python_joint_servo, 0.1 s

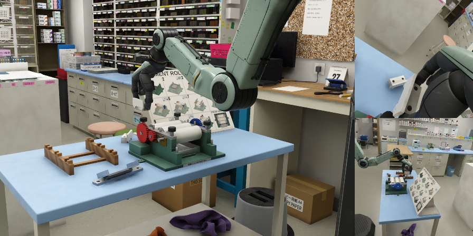R joints 31 18 100 -1 -80 2, 608 -299 172, 1 -1 -100, 84 -55 1, 34, tips 19 19 148, 21 92 150, 8 53 76, -13 50 69. Torso joints 784. Base. Camera -34 867 420, 39 -89 -22, -92 -40 2
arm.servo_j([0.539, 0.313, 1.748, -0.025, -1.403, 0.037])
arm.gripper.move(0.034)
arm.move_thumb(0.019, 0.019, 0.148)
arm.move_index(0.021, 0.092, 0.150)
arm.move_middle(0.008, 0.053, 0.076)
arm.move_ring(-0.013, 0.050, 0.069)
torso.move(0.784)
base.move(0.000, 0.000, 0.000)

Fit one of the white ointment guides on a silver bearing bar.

arm.servo_j([0.660, 0.250, 1.879, 0.070, -1.483, -0.098])
arm.gripper.move(0.019)
arm.move_thumb(0.022, 0.045, 0.143)
arm.move_index(0.023, 0.066, 0.145)
arm.move_ring(-0.013, 0.051, 0.068)
